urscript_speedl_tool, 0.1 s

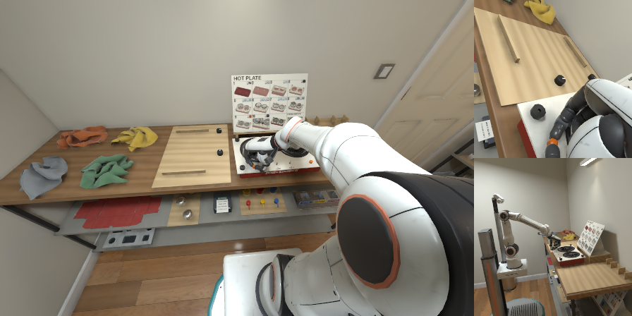R 81 555 491, 0 100 1, -70 0 71, 0, tips 24 51 154, 26 80 156, 9 64 90, -14 61 80, -31 59 73. Base. Head -5 45. Camera 622, 0 71 71, 100 0 0

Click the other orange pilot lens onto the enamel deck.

speedl(in_tool([0.000, 0.000, 0.000, 0.00, 0.00, 0.00]), a=5)
rq_move(254)
set_thumb([0.000, 0.000, 0.000])
set_index([0.000, 0.000, 0.000])
set_middle([0.000, 0.000, 0.000])
set_ring([0.000, 0.000, 0.000])
set_little([0.000, 0.000, 0.000])
set_base([0.000, 0.000, 0.00])
set_head([0.00, 0.00])
